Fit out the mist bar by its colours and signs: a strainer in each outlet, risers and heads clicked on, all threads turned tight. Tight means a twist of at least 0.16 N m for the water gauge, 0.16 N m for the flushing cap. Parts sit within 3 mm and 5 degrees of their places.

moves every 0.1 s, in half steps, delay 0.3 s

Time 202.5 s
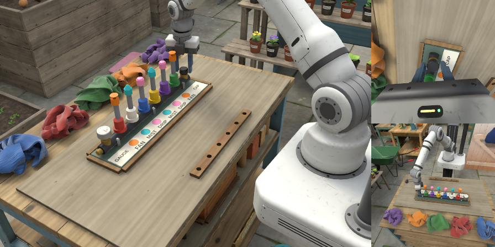C537 R493672552500600500599500483038e537560490

R500500500500556500500
R502498500500590500500
R500498500500598500500
R500498500500598500500
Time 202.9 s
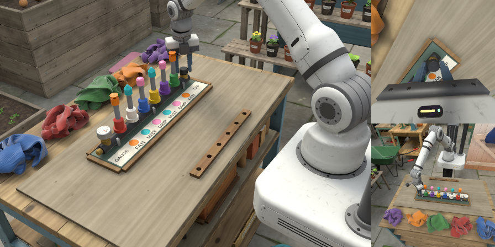C537 R493672553501600500599499515031e537560490

R500498500500598502500
R500498500500596500500
R500498500500596500500
R500498500500598500500
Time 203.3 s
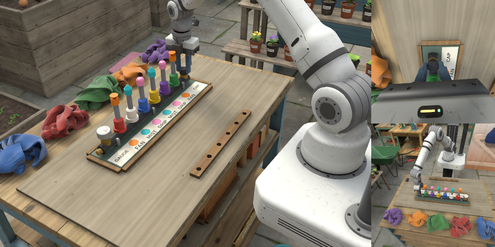C537 R493672553501600499584499445029e537560490

R500498500500584500510
R500498500502516500509
R500498500500444500500
R502500498500410500500
